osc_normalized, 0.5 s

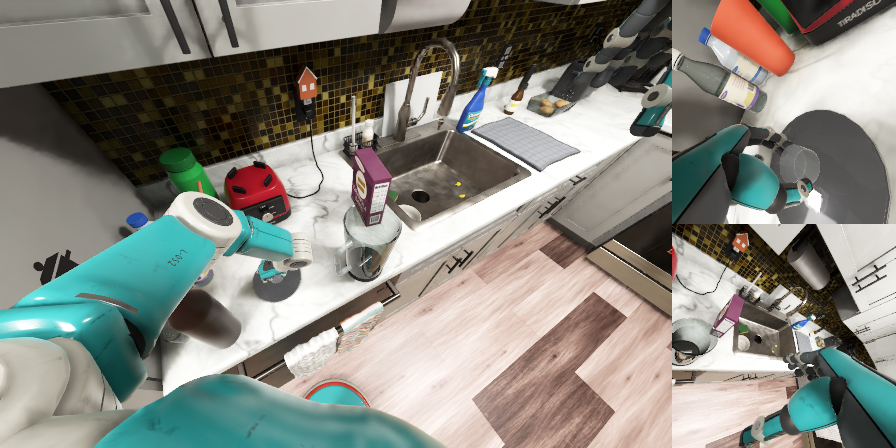R 299 -106 501, 0 0 -100, 100 0 0, 63, tips 10 -8 81, 14 69 82, 3 70 83, -8 70 80, -19 69 68. L 300 250 29, 0 0 -100, 20 -98 0, 30, tips 10 -11 82, 16 -51 83, 4 -50 82, -7 -26 44, -14 -26 39. Camera 95 22 561, 60 18 -78, 29 -96 0

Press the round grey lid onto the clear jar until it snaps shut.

[0.000, 0.000, 0.000, 0.000, 0.000, 0.000, -1.00, 0.000, 0.000, 0.000, 0.000, 0.000, 0.000, 0.000, 0.000, 0.000, 0.000, 0.000, 0.000, 0.000, 0.000, 0.000, 0.000, -0.015, 0.142, 0.000, 0.002, -0.119, 0.56, 0.001, -0.012, -0.002, -0.003, 0.020, -0.002, 0.000, 0.014, -0.004, 0.001, 0.001, -0.019, -0.002, 0.000, -0.015]
